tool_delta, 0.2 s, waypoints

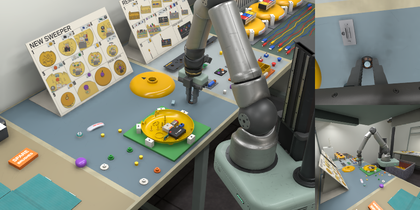R 141 1097 1596, 0 100 0, 78 0 -62, 19. Base. Camera 1112, 0 58 82, 100 0 0

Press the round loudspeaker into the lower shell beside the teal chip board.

R491502468500501501481 B500500500
